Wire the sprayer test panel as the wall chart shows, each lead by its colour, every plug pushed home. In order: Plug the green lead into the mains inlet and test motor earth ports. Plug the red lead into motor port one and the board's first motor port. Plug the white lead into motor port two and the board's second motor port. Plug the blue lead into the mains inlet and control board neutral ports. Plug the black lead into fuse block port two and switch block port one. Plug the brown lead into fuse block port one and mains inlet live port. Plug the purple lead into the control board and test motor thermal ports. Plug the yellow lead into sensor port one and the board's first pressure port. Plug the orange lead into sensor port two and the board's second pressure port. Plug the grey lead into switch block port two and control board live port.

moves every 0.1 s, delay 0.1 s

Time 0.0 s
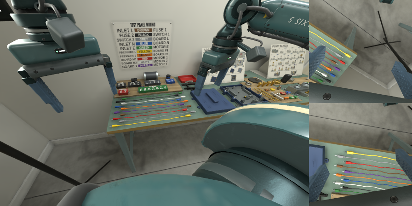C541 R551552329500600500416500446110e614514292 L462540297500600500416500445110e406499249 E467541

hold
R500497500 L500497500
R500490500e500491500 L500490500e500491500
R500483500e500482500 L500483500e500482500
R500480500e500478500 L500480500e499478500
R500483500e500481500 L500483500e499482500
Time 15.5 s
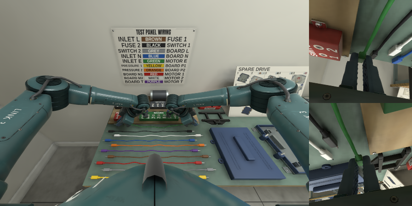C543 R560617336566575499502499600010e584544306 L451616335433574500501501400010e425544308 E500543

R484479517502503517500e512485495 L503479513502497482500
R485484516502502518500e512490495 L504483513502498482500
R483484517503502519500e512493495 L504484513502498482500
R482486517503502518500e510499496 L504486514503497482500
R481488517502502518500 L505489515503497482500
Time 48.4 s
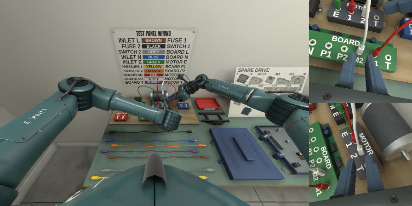C543 R527605372432571519526499597017e600553297 L516608342500571570600501499017e445546310 E500543

R522466485498499488500 L490477478491509510500
R514477484498498486500e507469497 L487483481489511511500
R509487486498498485500e500475500 L485490486488511511500
R507494486498498485500e499480500 L484495489489510511500
R506496485497498485500 L483497489489511511500
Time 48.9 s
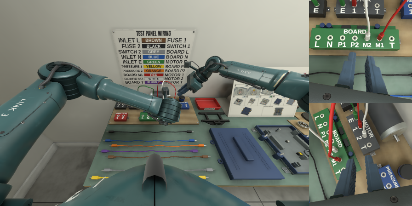C543 R538590365448584515523497597017e607538294 L511599332498581558597515482017e440536311 E500543

R505497485498498486500 L481498490489511511500
R505500485498498486500 L480499491489511511500
R505503484498498485500 L479500492489511512500
R505503483498498485500 L478501493488511512500
R505504482498499486500 L477502494489510511500
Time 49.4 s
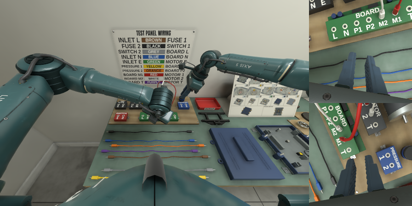C543 R540589356471595510519495598017e605530295 L501597327491590542586528458017e433532310 E500543

R504506482498499486500 L476503494489510511500
R504508481498498485500 L475504493489511511500
R504508481498498485500 L474505493489511511500
R504508481498498486500 L473505493489511511500
R504509480498498486500 L473506493489511511500
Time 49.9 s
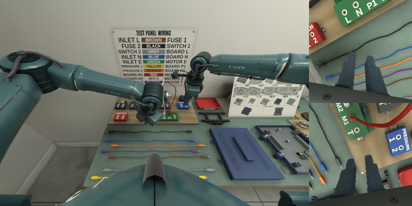C543 R543592346497600506514494599017e601525296 L488599323478594526569533436017e427530308 E500543

R504511480498498486500 L473507493489511511500
R503511480498499486500 L473508493489511512500
R503512480498499485500 L472508494489511512500
R504512481497498485500e481495509 L473508494489510511500
R504513482497498486500 L475509494489510511500
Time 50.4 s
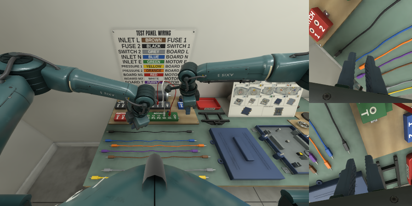C543 R544597336524597503510495599017e594523300 L473603320463592512547530417017e422531307 E500543

R503513482498498486500 L476510494489511511500
R503515482498498486500 L477510494489511511500
R503515483498498486500 L476510494489511511500
R503515484498499486500 L477510494489511511500
R504516484498499486500 L477511495489511511500
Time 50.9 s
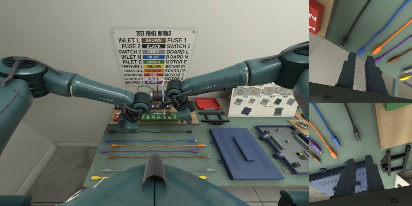C543 R546605326548588500505497600017e583524305 L460608317446584503524519405017e421533307 E500543

R505519481498498486500 L475514494489511511500
R505523478498498486500 L471517493490511511500
R504526480499499489500 L473520494492508509500
R502525485499499493500 L478520495494505506500
R501516491499500496500 L488513498497503503500
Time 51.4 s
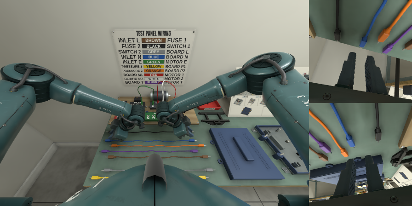C543 R548616316568573499502499600017e571532309 L446616314431573500503503400017e421537307 E500543

R500505497500500499500
R500500500
L501500499
R501501500 L500501500
R505505500 L496506500
